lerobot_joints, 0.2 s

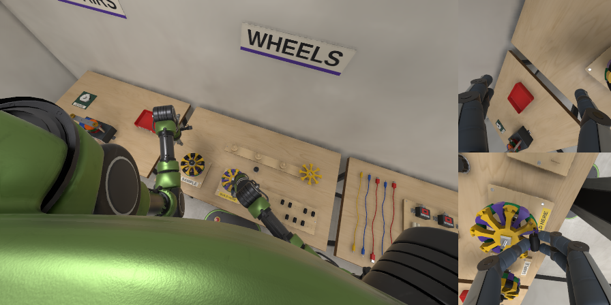R joints -53 -19 103 -22 -48 -127, 288 43 136, -5 19 -98, -97 -25 0, 11, tips 0 -15 145, 12 14 147, -12 13 147. L joints 24 0 100 0 -106 0, 489 405 217, 51 23 -83, -75 -34 -56, 126, tips 0 75 145, 12 -74 147, -12 -74 147. Torso joints 832. Base. Camera 90 18 1034, 39 11 -91, 27 -96 0
{"right_j1.pos": -53.4, "right_j2.pos": -18.9, "right_j3.pos": 103.1, "right_j4.pos": -22.4, "right_j5.pos": -47.8, "right_j6.pos": -127.4, "right_grip.pos": 9, "right_thumb_x.pos": 0.0, "right_thumb_y.pos": -14.9, "right_thumb_z.pos": 145.2, "right_index_x.pos": 11.5, "right_index_y.pos": 13.7, "right_index_z.pos": 146.7, "right_middle_x.pos": -11.5, "right_middle_y.pos": 13.4, "right_middle_z.pos": 146.7, "left_j1.pos": 24.2, "left_j2.pos": -0.3, "left_j3.pos": 100.4, "left_j4.pos": 0.0, "left_j5.pos": -106.0, "left_j6.pos": 0.1, "left_grip.pos": 100, "left_thumb_x.pos": 0.0, "left_thumb_y.pos": 75.2, "left_thumb_z.pos": 145.4, "left_index_x.pos": 11.5, "left_index_y.pos": -74.1, "left_index_z.pos": 146.5, "left_middle_x.pos": -11.5, "left_middle_y.pos": -74.1, "left_middle_z.pos": 146.5, "t1.pos": 832.1, "forward.pos": 0.0, "left.pos": 0.0, "turn_left.pos": 0.0}

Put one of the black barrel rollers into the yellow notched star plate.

{"right_j1.pos": -53.1, "right_j2.pos": -18.5, "right_j3.pos": 101.7, "right_j4.pos": -21.4, "right_j5.pos": -46.2, "right_j6.pos": -128.7, "right_grip.pos": 0, "right_thumb_x.pos": 0.0, "right_thumb_y.pos": -5.9, "right_thumb_z.pos": 142.1, "right_index_x.pos": 11.5, "right_index_y.pos": 5.8, "right_index_z.pos": 143.9, "right_middle_x.pos": -11.5, "right_middle_y.pos": 5.5, "right_middle_z.pos": 143.9, "left_j1.pos": 24.2, "left_j2.pos": -0.3, "left_j3.pos": 100.5, "left_j4.pos": 0.0, "left_j5.pos": -106.0, "left_j6.pos": 0.1, "left_grip.pos": 100, "left_thumb_x.pos": 0.0, "left_thumb_y.pos": 75.2, "left_thumb_z.pos": 145.4, "left_index_x.pos": 11.5, "left_index_y.pos": -74.1, "left_index_z.pos": 146.5, "left_middle_x.pos": -11.5, "left_middle_y.pos": -74.1, "left_middle_z.pos": 146.5, "t1.pos": 832.1, "forward.pos": 0.1, "left.pos": 0.0, "turn_left.pos": 0.0}
